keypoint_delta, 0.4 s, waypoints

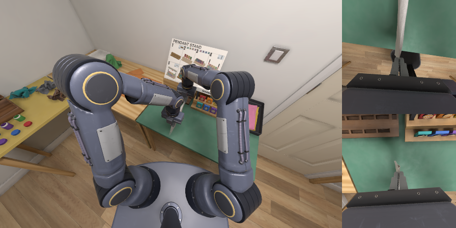R 96 585 525, 0 100 0, 91 0 -42, 3. L 10 586 335, 0 100 1, 91 0 -42, 2. Base. Head 5 55. Camera 758, 0 82 57, 100 0 0

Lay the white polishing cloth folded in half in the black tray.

R500500500495500502503500498 L500500500495501502503501498 B447394530 E500500
